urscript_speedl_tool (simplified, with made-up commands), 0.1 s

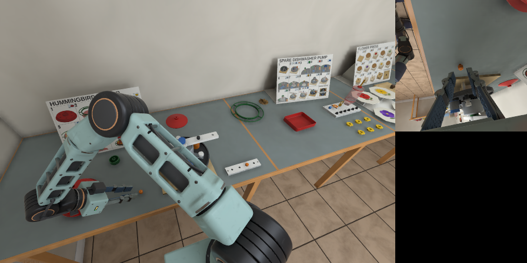R -277 666 312, 50 74 46, -67 -1 74, 31. Base. Camera 727, 0 71 70, 100 0 0

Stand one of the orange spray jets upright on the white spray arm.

speedl(in_tool([-0.066, -0.002, -0.024, 0.10, 0.67, 0.14]), a=5)
rq_move(197)
set_base([0.000, 0.000, 0.00])
